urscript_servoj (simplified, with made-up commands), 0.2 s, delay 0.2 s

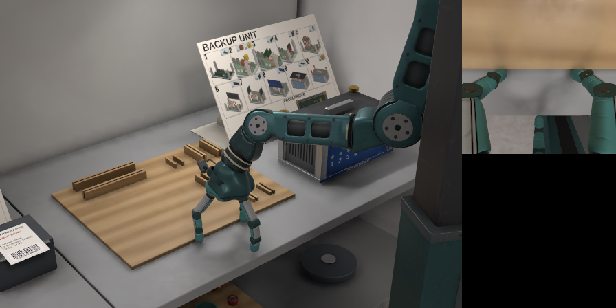R joints -59 3 82 24 -54 143, 231 333 20, -5 -3 -100, -3 -100 3, 119, tips 0 -68 153, 58 33 153, -59 34 153. Torso joints 812. Base. Camera -926 557 816, 87 -17 -46, -19 -98 -1
servoj([-1.0352, 0.0603, 1.4296, 0.4205, -0.9438, 2.5044])
rq_move(50)
set_thumb([0.000, -0.068, 0.153])
set_index([0.058, 0.033, 0.153])
set_middle([-0.059, 0.034, 0.153])
set_torso([0.812])
set_base([0.000, 0.000, 0.0000])

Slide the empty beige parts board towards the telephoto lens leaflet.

servoj([-0.9613, 0.2151, 1.2245, 0.4759, -0.9281, 2.3952])
rq_move(46)
set_thumb([0.000, -0.069, 0.152])
set_index([0.060, 0.035, 0.152])
set_middle([-0.060, 0.034, 0.153])
